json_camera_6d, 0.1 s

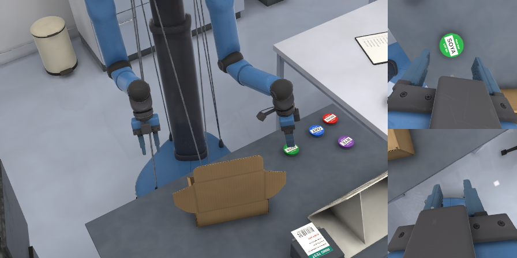R -153 72 1774, 16 91 38, -98 18 -4, 40. L 351 23 1828, 25 70 67, -4 70 -72, 78. Base. Camera 1412, -11 -71 -69
{"right": {"position": [-0.153, 0.072, 1.774], "rotation": [0.104, 0.366, -0.925, -0.982, 0.183, -0.038], "gripper": 0.040}, "left": {"position": [0.351, 0.023, 1.828], "rotation": [0.968, -0.154, -0.200, -0.037, 0.697, -0.716], "gripper": 0.078}, "base": [0.000, 0.000, 0.000]}

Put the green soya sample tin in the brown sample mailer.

{"right": {"position": [-0.152, 0.072, 1.774], "rotation": [0.104, 0.366, -0.925, -0.982, 0.183, -0.038], "gripper": 0.040}, "left": {"position": [0.357, 0.046, 1.855], "rotation": [0.968, -0.153, -0.199, -0.036, 0.699, -0.714], "gripper": 0.078}, "base": [0.000, 0.000, 0.000]}
